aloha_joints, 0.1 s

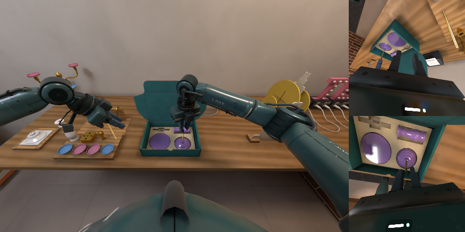R joints 75 18 -74 89 -105 100 43, 475 -43 135, 1 0 -100, 41 -91 0, 18. L joints 77 70 -73 119 92 -66 -8, 447 220 195, 30 -41 -86, 82 57 1, 30. Torso joints 409. Base. Head 0 41. Camera 113 0 525, 75 0 -66, 0 -100 0
[1.342, 1.226, -1.273, 2.076, 1.604, -1.149, -0.135, 0.27, 1.314, 0.322, -1.294, 1.553, -1.827, 1.752, 0.749, 0.16, 0.409, 0.000, 0.000, 0.000, 0.001, 0.720]

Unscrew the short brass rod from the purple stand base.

[1.342, 1.226, -1.273, 2.076, 1.604, -1.149, -0.135, 0.27, 1.271, 0.316, -1.277, 1.550, -1.869, 1.754, 1.192, 0.16, 0.409, 0.000, 0.000, 0.000, 0.002, 0.720]
